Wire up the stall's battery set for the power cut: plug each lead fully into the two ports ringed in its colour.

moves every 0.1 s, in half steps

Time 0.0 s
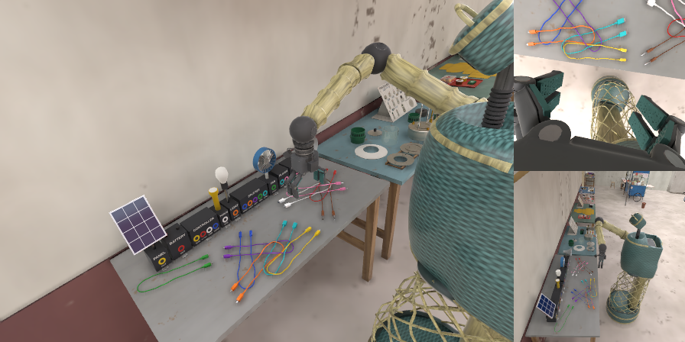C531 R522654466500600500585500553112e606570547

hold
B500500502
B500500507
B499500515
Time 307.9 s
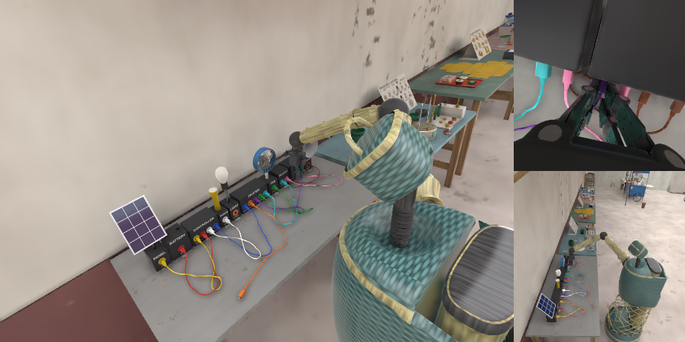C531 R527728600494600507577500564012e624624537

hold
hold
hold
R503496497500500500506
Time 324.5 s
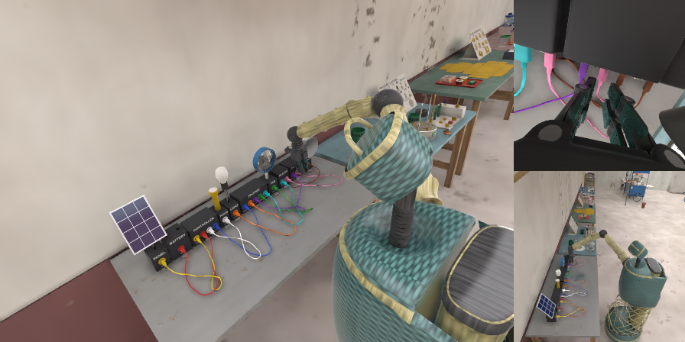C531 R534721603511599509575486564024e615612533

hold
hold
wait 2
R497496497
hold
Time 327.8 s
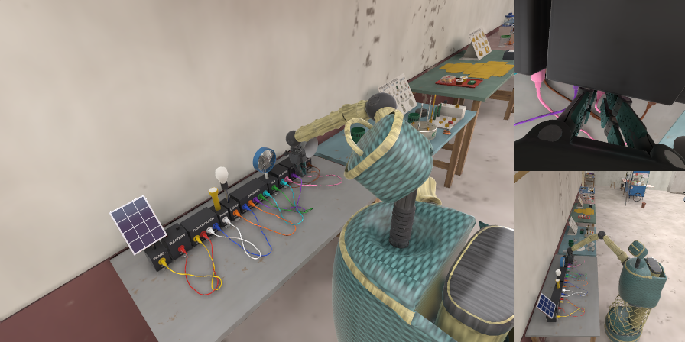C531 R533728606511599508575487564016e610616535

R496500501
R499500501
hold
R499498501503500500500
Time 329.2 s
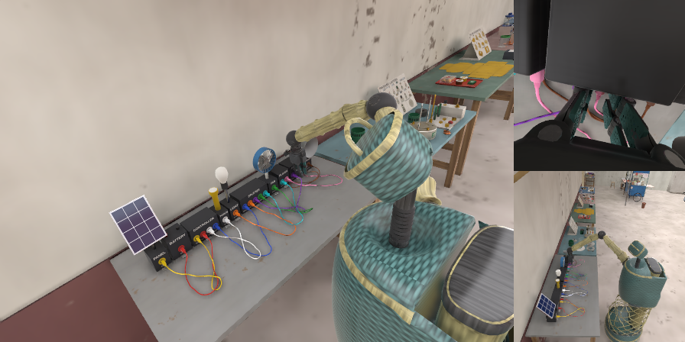C531 R533728607511599509575486564025e610615535

R504478490
R507464482500500500535
R517456469e538474484
R534456457499500501500e559474480
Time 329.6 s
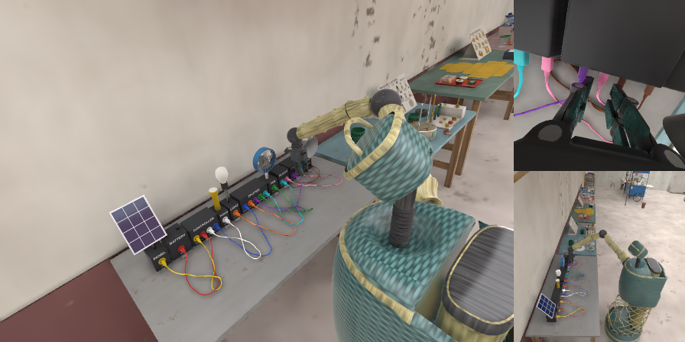C531 R535721603510599509575486564042e615611532

R555458442496500504500e586474473
R569458430494502506500e607480465
R576458420492500509500e623492461
R577462419490500510500e630504457
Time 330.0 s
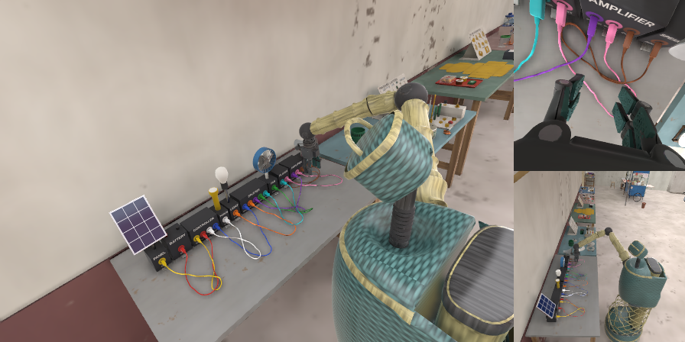C531 R549712588505600506576492565060e639606525

R576464423490500507500e623514455
R567468432492500506500e610520457
R552476447494500503500e580518467
R532486467
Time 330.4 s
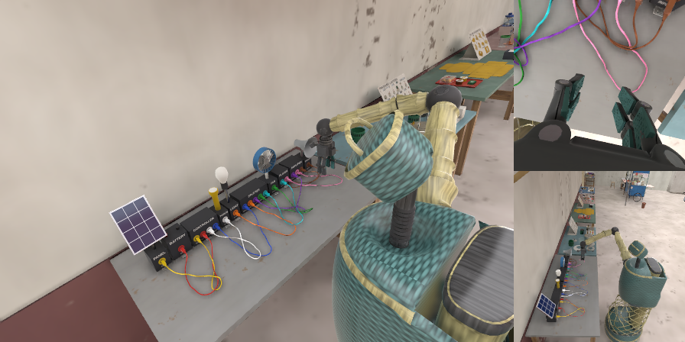C531 R563705574499600501576500565060e662610516

R514494486
hold
R501500499497500500500
hold
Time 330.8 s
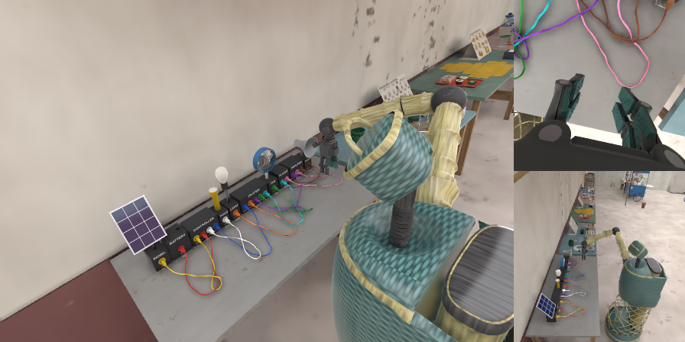C531 R565705572500600500576500565060e665611515

hold
R497498500
hold
R497498497
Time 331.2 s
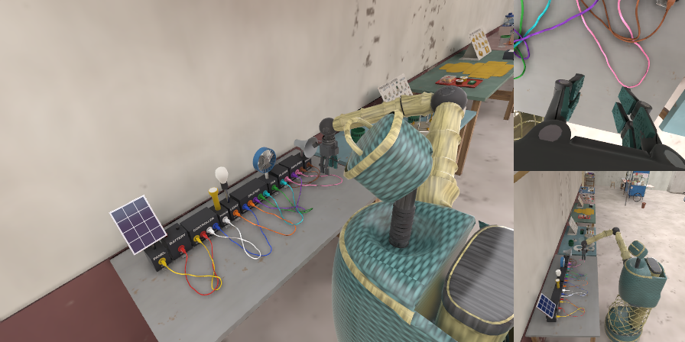C531 R565705572500600499576501565060e665611515

hold
hold
hold
hold
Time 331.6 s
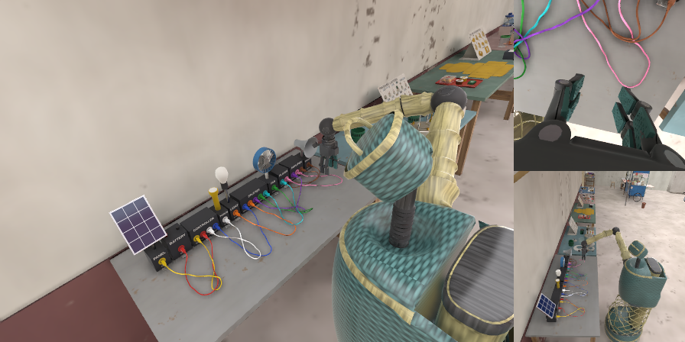C531 R565705572500600499576500565060e665611515

hold
hold
R500500500
hold
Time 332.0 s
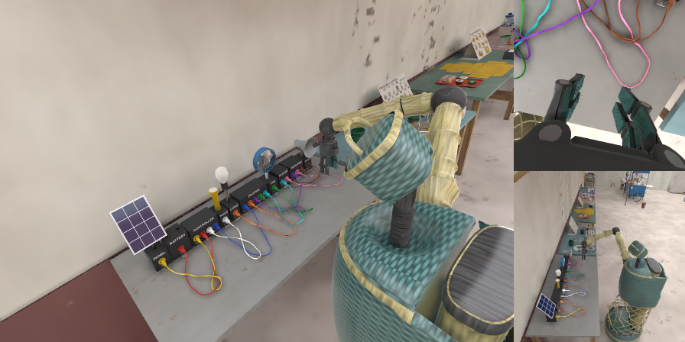C531 R565705572500600499576500565060e665611515

done
